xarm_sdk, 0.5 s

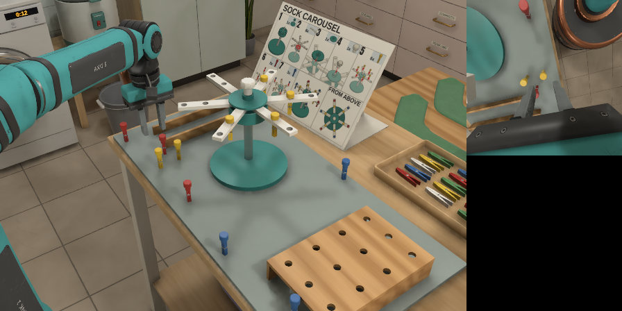R 363 393 139, 1 -4 -100, -96 -27 0, 35. Camera 297 -625 807, 20 77 -61, 96 -27 -3
arm.set_servo_cartesian([363.1, 393.0, 138.9, 179.8, -2.6, -74.4])
arm.set_gripper_position(273)

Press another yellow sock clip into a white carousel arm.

arm.set_servo_cartesian([366.3, 389.4, 107.4, 180.0, -0.1, -65.0])
